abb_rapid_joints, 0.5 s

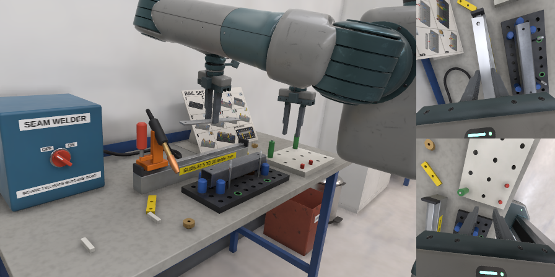R joints 92 63 -96 132 -93 86 -31, 451 -309 157, 0 0 -100, -99 -17 0, 40. L joints 101 12 -103 89 96 -71 -18, 640 -53 205, 11 -13 -98, -99 8 -12, 30. Torso joints 775. Base. Camera -98 726 444, 67 -69 -28, -71 -71 6
T_ROB_R: MoveAbsJ [91.8,63.3,-96.3,131.7,-92.8,85.8,-31.2], vmax, fine, tool0;
T_ROB_R: g_MoveTo 39.5;
T_ROB_L: MoveAbsJ [101.1,12.0,-102.7,89.4,96.3,-70.7,-18.4], vmax, fine, tool0;
T_ROB_L: g_MoveTo 29.6;
Set_torso [775.0];
Set_base [0.0,0.0,0.0];

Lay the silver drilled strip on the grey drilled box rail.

T_ROB_L: MoveAbsJ [98.8,16.9,-105.8,110.4,92.0,-65.5,0.7], vmax, fine, tool0;
T_ROB_L: g_MoveTo 19.3;
